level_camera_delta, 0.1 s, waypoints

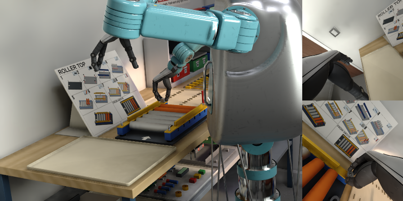R 8 554 2083, 0 100 0, -85 0 52, 17, tips 15 30 124, 22 62 126, 4 62 125. L -128 286 1497, 0 100 0, 99 0 -16, 96, tips 15 12 123, 21 -106 124, 4 -106 125. Base. Camera 623, -2 26 97, 100 8 0

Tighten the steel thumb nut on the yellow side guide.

R500500500500551500485t503513496i499488497m500496499 L500500500 B500501500
